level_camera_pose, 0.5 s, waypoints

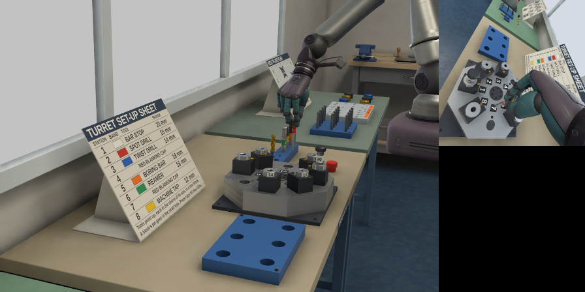R 229 368 1566, 0 100 1, -60 1 -80, 0, tips 15 38 124, 24 51 126, 6 55 125, -10 41 59, -21 40 54. Base. Camera 590, 1 27 96, 100 -2 0
R557592641500600501440501420000t500500500i500500500m500500500r500500500l500500500 B500500500

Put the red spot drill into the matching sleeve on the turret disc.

R558587609500600500448500414000t500505499i499498499m500496498l501499501
